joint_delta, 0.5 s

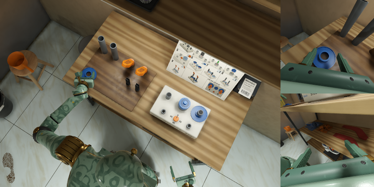R joints -25 20 4 84 132 -53 72, 287 -258 702, 68 63 -37, 70 -71 5, 110. L joints -9 48 2 106 17 -57 -107, 467 528 874, 72 40 -57, 49 -87 0, 66. Torso joints 355. Base. Camera 144 -47 2266, 26 15 -95, 51 -86 0

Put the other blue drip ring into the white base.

L532481464425452563492500 B500500500
